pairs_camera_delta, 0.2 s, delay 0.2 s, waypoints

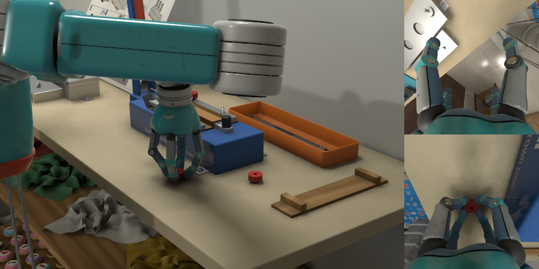R -44 62 1188, 2 94 35, 98 5 -18, 21, tips 0 -17 124, 17 0 124, 0 18 124, -18 0 124. L -416 -234 1508, 2 94 35, 63 26 -73, 126, tips 0 73 123, 73 0 123, 0 -73 123, -73 0 123. Camera 495, -2 -94 -35

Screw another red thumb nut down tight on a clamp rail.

R: position x=+0 y=-18 z=-6 rotation rx=+0.3 ry=+0.0 rz=-0.1 grip=-15 thumb thumb_x=+0 thumb_y=+11 thumb_z=-6 index index_x=-14 index_y=+0 index_z=-7 middle middle_x=+0 middle_y=-15 middle_z=-8 ring ring_x=+15 ring_y=+0 ring_z=-8 | L: position x=-1 y=-1 z=-1
